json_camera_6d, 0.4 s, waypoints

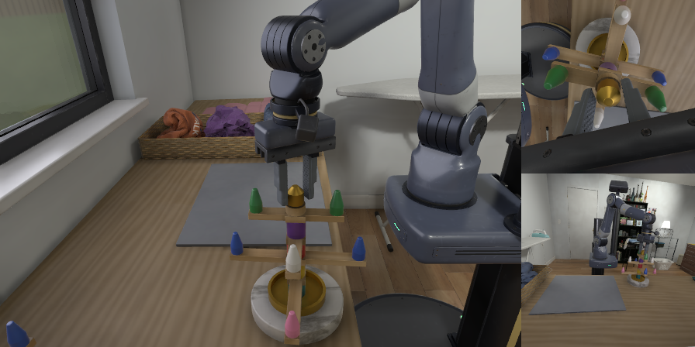R 55 32 563, 5 90 44, -93 21 -32, 35. Camera 524, -5 -90 -44
{"arm": {"position": [0.055, 0.032, 0.563], "rotation": [0.376, 0.389, -0.841, -0.925, 0.206, -0.318], "gripper": 0.035}}

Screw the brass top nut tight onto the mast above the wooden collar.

{"arm": {"position": [0.055, 0.032, 0.564], "rotation": [0.952, 0.086, -0.293, -0.300, 0.433, -0.850], "gripper": 0.035}}
